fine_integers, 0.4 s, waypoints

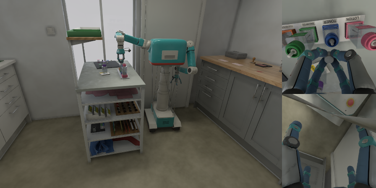R 130 -214 580, -1 0 -100, 98 -21 -1, 126, tips 0 -73 123, 72 0 123, 0 72 123, -72 0 123. L -308 565 997, 0 0 -100, -71 -71 0, 13, tips 0 14 123, 13 0 123, 0 -13 123, -13 0 123. Base. Camera -1876 575 1356, 90 -13 -42, -13 -99 2
13007,-21448,57953,-24408,-19733,110,12610,0,-7256,12321,7239,0,12327,0,7239,12327,-7239,0,12327,-30835,56503,99674,-29007,11998,-42,1278,0,1364,12334,1344,0,12285,0,-1254,12343,-1279,0,12294,0,0,0

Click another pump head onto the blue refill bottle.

13039,-21438,57948,-24406,-19731,121,12610,0,-7253,12323,7235,0,12329,0,7235,12329,-7235,0,12329,-31793,55692,99604,-29639,10334,-42,31,0,335,11840,44,100,11685,0,146,11643,-79,100,11694,-2,0,2
